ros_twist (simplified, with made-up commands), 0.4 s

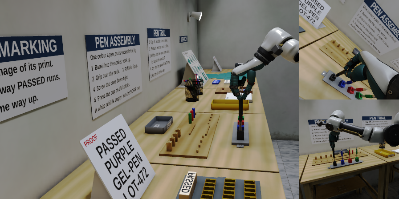R 548 -280 173, 5 -7 -100, 63 -77 8, 0, tips 15 38 125, 24 53 126, 6 53 126, -9 40 66, -22 39 60. Base. Camera 1478 355 394, -62 -76 -20, -77 64 -5

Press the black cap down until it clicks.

twist: {linear: {x: -0.003, y: -0.002, z: -0.029}, angular: {x: 0.00, y: 0.00, z: 0.00}}
gripper: {position: 0.000}
thumb: {thumb_x: 0.000, thumb_y: 0.011, thumb_z: -0.005}
index: {index_x: -0.002, index_y: -0.001, index_z: -0.003}
middle: {middle_x: 0.000, middle_y: -0.004, middle_z: -0.003}
ring: {ring_x: 0.000, ring_y: -0.002, ring_z: -0.006}
little: {little_x: 0.003, little_y: 0.000, little_z: -0.008}
cmd_vel: {linear: {x: 0.000, y: 0.000}, angular: {z: 0.000}}
